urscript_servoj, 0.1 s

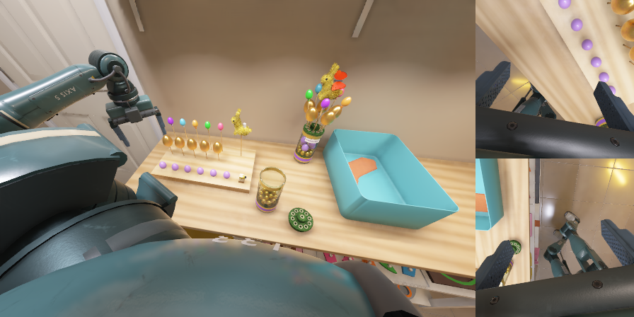R joints 153 57 -132 90 -60 106 -111, 409 -378 485, -1 0 -100, -70 -72 1, 110. L joints 102 113 -91 112 -90 101 -111, 245 546 276, 0 -1 -100, 94 -34 0, 106. Torso joints 433. Base. Head 37 46. Camera 94 48 602, 56 42 -72, 60 -80 0
servoj([2.6789, 0.9963, -2.3014, 1.5694, -1.0430, 1.8428, -1.9381]) # right
rq_move(0) # right
servoj([1.7865, 1.9664, -1.5953, 1.9505, -1.5770, 1.7667, -1.9368]) # left
rq_move(10) # left
set_torso([0.433])
set_base([0.000, 0.000, 0.0000])
set_head([0.6466, 0.8011])

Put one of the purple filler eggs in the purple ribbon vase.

servoj([1.7551, 1.9564, -1.6540, 1.9006, -1.6021, 1.6790, -2.0549]) # left
rq_move(93) # left
